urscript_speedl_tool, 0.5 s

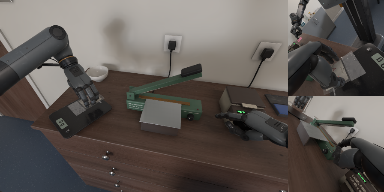R 287 387 260, -22 90 37, -45 -43 78, 0, tips 35 77 94, 29 110 121, 6 40 65, -13 37 59. L -241 388 413, 1 100 -1, -76 2 65, 50, tips 16 -14 124, 26 -79 125, 6 -83 124, -15 -76 121. Camera 1324, 0 67 75, 100 0 0

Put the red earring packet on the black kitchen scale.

speedl(in_tool([0.000, 0.000, 0.000, 0.00, 0.00, 0.00]), a=5) # right
rq_move(255) # right
set_thumb([0.000, 0.000, 0.000]) # right
set_index([0.000, 0.000, 0.000]) # right
set_middle([0.000, 0.000, 0.000]) # right
set_ring([0.000, 0.000, 0.000]) # right
speedl(in_tool([0.014, 0.032, 0.026, 0.00, 0.00, 0.02]), a=5) # left
rq_move(161) # left
set_thumb([0.000, 0.000, 0.000]) # left
set_index([0.000, 0.000, 0.000]) # left
set_middle([0.000, 0.000, 0.000]) # left
set_ring([0.000, 0.000, 0.000]) # left
